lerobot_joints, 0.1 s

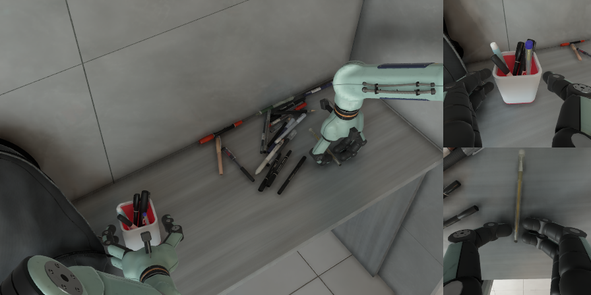R joints 40 56 36 80 140 -70 -49, 652 -434 2, 0 0 -100, -9 -100 0, 17, tips 0 -20 159, 15 19 160, -15 19 160. L joints 11 54 11 126 16 -73 78, 692 121 72, 89 -22 -41, -24 -97 0, 102, tips 0 63 177, 15 -61 178, -15 -61 178. Torso joints 469. Camera 61 307 1105, 54 -35 -76, -54 -84 0
{"right_j1.pos": 40.3, "right_j2.pos": 55.7, "right_j3.pos": 35.7, "right_j4.pos": 79.7, "right_j5.pos": 140.4, "right_j6.pos": -70.0, "right_j7.pos": -49.2, "right_grip.pos": 11, "right_thumb_x.pos": 0.0, "right_thumb_y.pos": -20.1, "right_thumb_z.pos": 158.7, "right_index_x.pos": 15.2, "right_index_y.pos": 18.9, "right_index_z.pos": 160.1, "right_middle_x.pos": -15.2, "right_middle_y.pos": 19.3, "right_middle_z.pos": 160.2, "left_j1.pos": 11.3, "left_j2.pos": 54.4, "left_j3.pos": 11.3, "left_j4.pos": 126.3, "left_j5.pos": 16.0, "left_j6.pos": -72.6, "left_j7.pos": 78.0, "left_grip.pos": 67, "left_thumb_x.pos": 0.0, "left_thumb_y.pos": 63.5, "left_thumb_z.pos": 176.9, "left_index_x.pos": 15.2, "left_index_y.pos": -60.6, "left_index_z.pos": 177.9, "left_middle_x.pos": -15.2, "left_middle_y.pos": -60.8, "left_middle_z.pos": 177.8, "t1.pos": 469.2}

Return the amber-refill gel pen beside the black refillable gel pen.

{"right_j1.pos": 40.3, "right_j2.pos": 55.8, "right_j3.pos": 35.7, "right_j4.pos": 79.7, "right_j5.pos": 140.4, "right_j6.pos": -70.0, "right_j7.pos": -49.2, "right_grip.pos": 10, "right_thumb_x.pos": 0.0, "right_thumb_y.pos": -19.1, "right_thumb_z.pos": 158.7, "right_index_x.pos": 15.2, "right_index_y.pos": 16.9, "right_index_z.pos": 160.1, "right_middle_x.pos": -15.2, "right_middle_y.pos": 17.3, "right_middle_z.pos": 160.2, "left_j1.pos": 11.3, "left_j2.pos": 54.4, "left_j3.pos": 11.3, "left_j4.pos": 126.3, "left_j5.pos": 16.0, "left_j6.pos": -72.5, "left_j7.pos": 78.0, "left_grip.pos": 68, "left_thumb_x.pos": 0.0, "left_thumb_y.pos": 64.3, "left_thumb_z.pos": 176.8, "left_index_x.pos": 15.2, "left_index_y.pos": -61.7, "left_index_z.pos": 177.8, "left_middle_x.pos": -15.2, "left_middle_y.pos": -62.8, "left_middle_z.pos": 177.6, "t1.pos": 469.2}
